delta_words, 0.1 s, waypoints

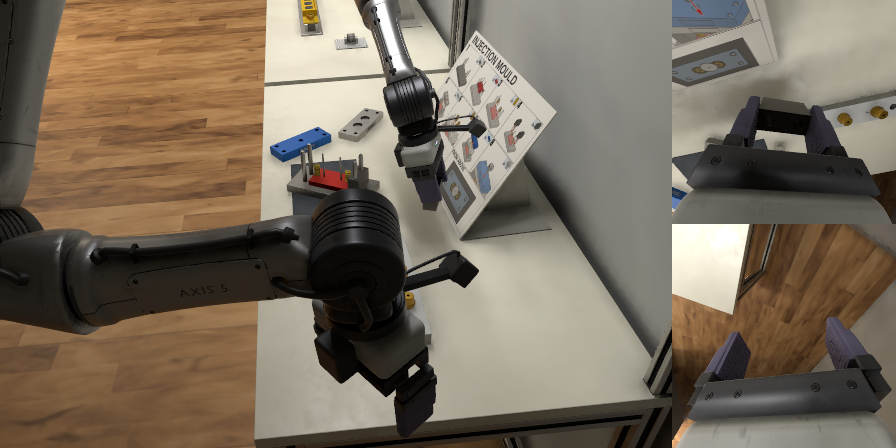R 19 463 348, 9 100 3, 63 -3 -77, 94. L 154 605 889, 29 95 -9, -30 0 -96, 56. Base. Camera 738, -3 61 79, 100 4 0

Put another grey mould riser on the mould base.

R right 0 tipaway 0 L left 22 up 4 away 20 ccw 2 close 10 B500500499
